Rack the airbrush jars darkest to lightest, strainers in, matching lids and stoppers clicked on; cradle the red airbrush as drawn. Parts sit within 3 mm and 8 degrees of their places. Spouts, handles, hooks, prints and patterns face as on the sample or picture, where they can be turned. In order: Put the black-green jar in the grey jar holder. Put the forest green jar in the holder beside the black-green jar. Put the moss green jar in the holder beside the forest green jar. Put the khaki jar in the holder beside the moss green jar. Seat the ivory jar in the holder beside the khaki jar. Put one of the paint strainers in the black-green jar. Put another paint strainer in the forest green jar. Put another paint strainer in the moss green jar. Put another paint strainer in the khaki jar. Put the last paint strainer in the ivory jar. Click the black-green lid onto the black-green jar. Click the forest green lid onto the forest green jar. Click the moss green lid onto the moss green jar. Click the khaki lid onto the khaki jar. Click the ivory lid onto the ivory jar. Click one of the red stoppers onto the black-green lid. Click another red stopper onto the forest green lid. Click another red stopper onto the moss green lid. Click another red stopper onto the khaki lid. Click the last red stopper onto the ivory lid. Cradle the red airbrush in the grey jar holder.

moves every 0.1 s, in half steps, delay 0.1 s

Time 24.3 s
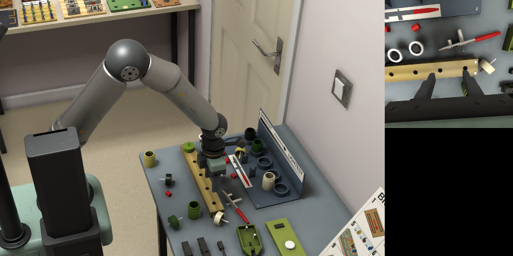C539 R511796535500600500530500404055e459668514

R441506425
R459504448
R476502471
hold
R499500497
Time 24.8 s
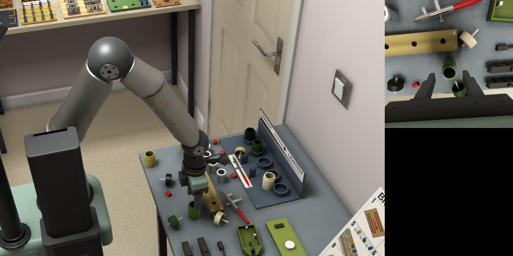C539 R499797520500600500530500404055e450663508

hold
hold
R500506500
R500512500
R500518500
R500526500
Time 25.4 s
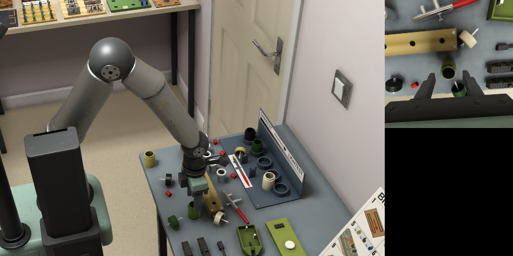C539 R499798520500600500530500404055e451664508

R500530500
R500528500
R500520500
R500512500
R500506500
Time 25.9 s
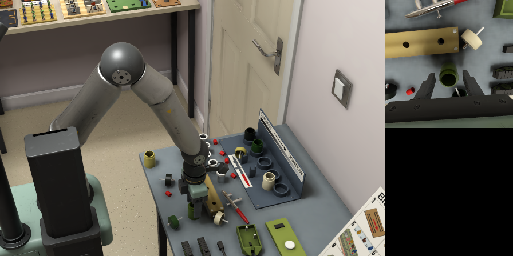C539 R499805520499600500530500404055e457667508

hold
hold
R500500500500500500481
hold
hold
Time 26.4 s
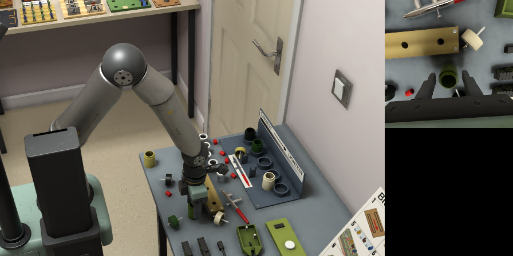C539 R499806520500600500530500404039e458668508

hold
hold
R500500500500500500497
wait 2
R500490500
R500478500
R505462504e471484492
R513452511e467482493
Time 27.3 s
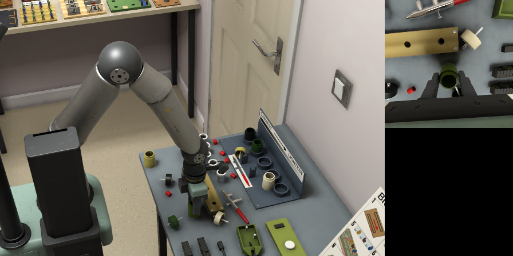C539 R500803520500600500530500404038e456667508

R524452523e478486503
R538460536
R556474551
R569484562
R579490572
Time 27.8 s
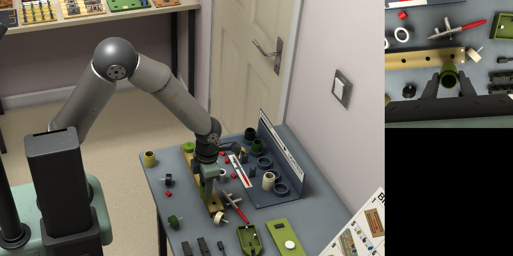C539 R510792530499600500530500404038e453665510

R581494577
R583494577
R584494576e555546530
R584494576e555550530
R584496576
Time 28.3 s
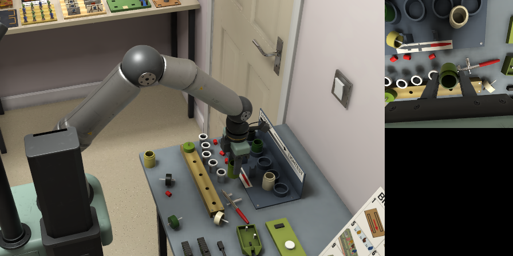C539 R533790551499600500530500404038e467675519

R583494577
R582496575
R573504565
R559514554
R542528538
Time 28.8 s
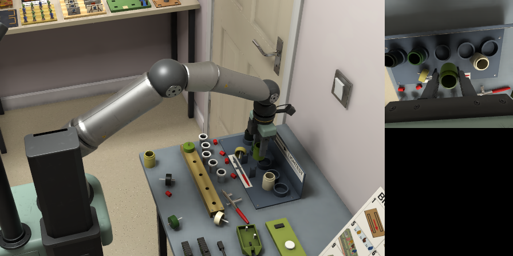C539 R555790571499600500530500404038e482692531

R526538524
R513534511
R505524504
R500514500
hold
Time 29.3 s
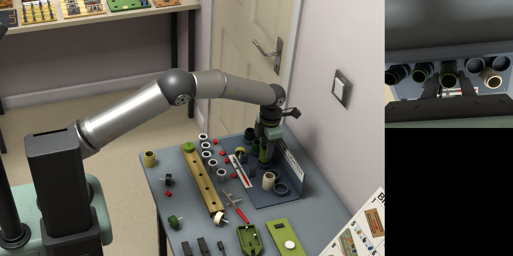C539 R560798576499600500530500404038e487703536

R501500498
hold
hold
R500504500
R500510500
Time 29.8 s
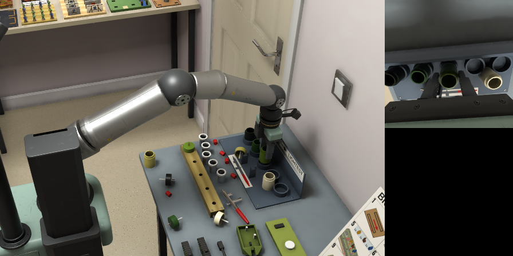C539 R560798576500600500530500404038e487703536

R500516500e506510494
R500518500
R500516500
R500516500
R500514500
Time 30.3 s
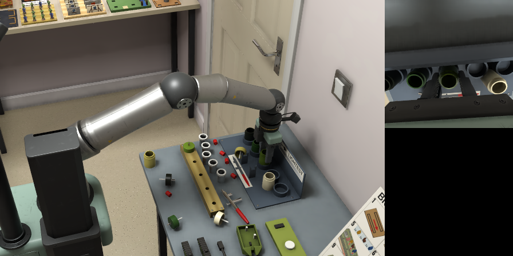C539 R560802576500600500530500404038e488705536

R500510500
hold
R500502500
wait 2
R498500499500500500510
hold
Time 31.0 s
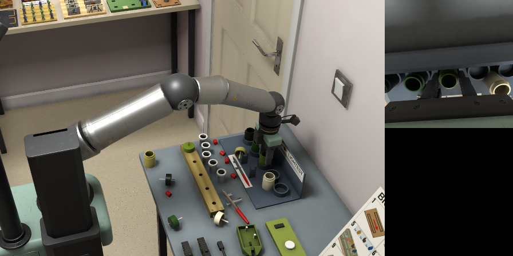C539 R560804575500600500530500404038e489706536

R500500500
hold
R500496500
R500486500
R497472501
R489460501
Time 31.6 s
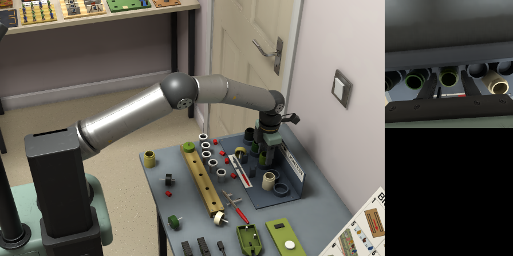C539 R560802575500600500530500404048e488706536

R475456500
R458462500
R438474502500500500506
R416488503
R402496502
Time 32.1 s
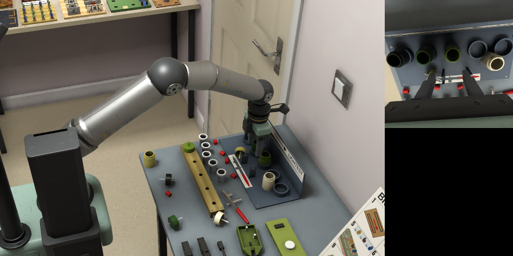C539 R548793576500600500530500404054e481693534

R393502503e453442490
R389506502
R389506502
R389506504
R389506502
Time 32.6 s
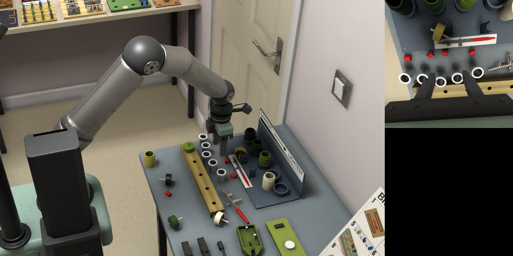C539 R518794576500600500530500404054e467677533

R389506502
R389506502
R389506502e453470503
R389506502
R391506503
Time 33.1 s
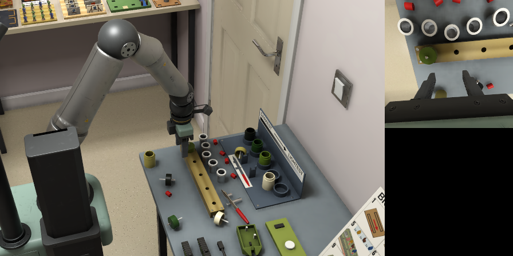C539 R487796577500600500530500404054e452666534

R393504503
R410504503
R438504502
R466502501
R487500500
